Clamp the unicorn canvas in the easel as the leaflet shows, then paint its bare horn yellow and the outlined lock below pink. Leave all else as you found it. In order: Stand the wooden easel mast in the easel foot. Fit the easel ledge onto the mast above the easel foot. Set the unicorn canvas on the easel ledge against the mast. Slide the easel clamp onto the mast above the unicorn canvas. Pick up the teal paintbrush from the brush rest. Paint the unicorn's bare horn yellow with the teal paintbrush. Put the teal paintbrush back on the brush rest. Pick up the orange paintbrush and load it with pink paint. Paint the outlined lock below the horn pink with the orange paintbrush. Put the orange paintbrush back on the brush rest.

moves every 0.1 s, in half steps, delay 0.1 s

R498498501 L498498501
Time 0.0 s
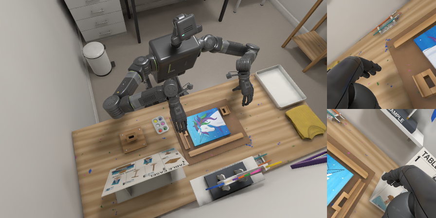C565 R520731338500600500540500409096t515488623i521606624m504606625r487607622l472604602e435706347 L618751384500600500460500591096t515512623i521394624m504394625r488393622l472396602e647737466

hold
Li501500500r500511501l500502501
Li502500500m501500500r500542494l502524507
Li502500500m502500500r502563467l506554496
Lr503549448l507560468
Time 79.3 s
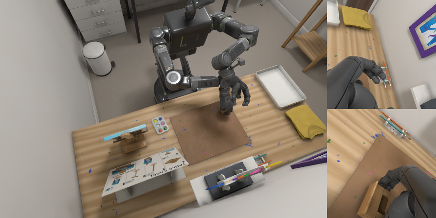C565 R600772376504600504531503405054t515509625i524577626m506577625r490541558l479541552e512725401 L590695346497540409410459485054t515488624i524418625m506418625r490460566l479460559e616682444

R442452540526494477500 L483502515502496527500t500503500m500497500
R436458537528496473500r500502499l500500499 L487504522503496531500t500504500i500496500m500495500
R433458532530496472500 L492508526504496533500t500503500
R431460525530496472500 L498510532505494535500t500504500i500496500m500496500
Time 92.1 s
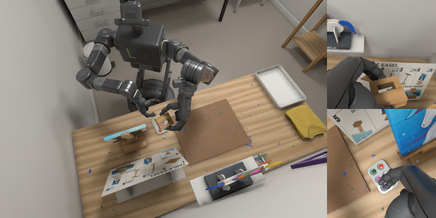C565 R479736359575558530471571436073t515503624i524590626m506590625r490541566l479540559e384712398 L494668311430570488455468583045t515484624i524424625m507423625r490457556l478458551e547685383

B512464460
B509473470
B506483481
B503492492
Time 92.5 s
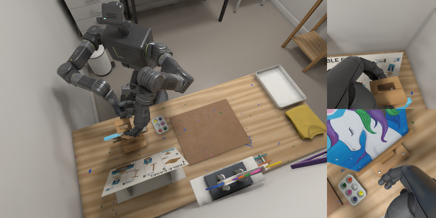C565 R448735357579558521464571440073t515503624i524590626m506590625r490541566l479540559e359712408 L456668308429570497465469588045t514484624i524424626m507422625r490457556l478458551e519685372

hold
hold
hold
hold
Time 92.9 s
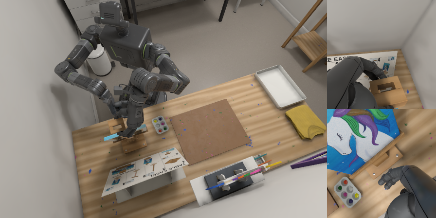C565 R445735357579558520462571440073t515503624i524590626m506590625r490541566l479540559e355712409 L453668308429570498466468589045t514484624i524424626m507422625r490457556l478458551e515685371

hold
hold
hold
hold
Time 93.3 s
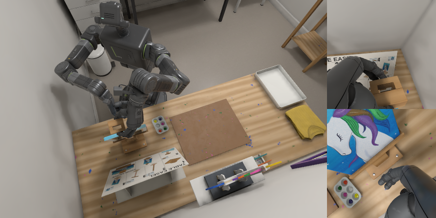C565 R445736357579558520462571440073t515503624i524590626m506590625r490541566l479540559e355712409 L452668308429570498466468589045t514484624i524424626m507422625r490457556l478458551e515685371

L504512500501500497500
L507528496502500492500t506458485i497526493
L509538492503500489500
L510536494503500489500
